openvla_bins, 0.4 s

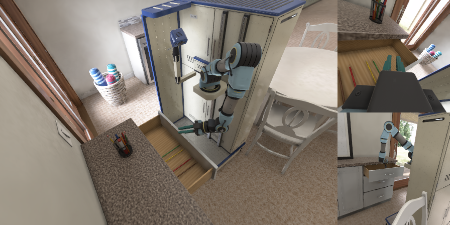R 70 109 943, -88 18 44, 3 -90 43, 13. Camera 972, -11 -70 -71

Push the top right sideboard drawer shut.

177 143 179 140 147 100 41
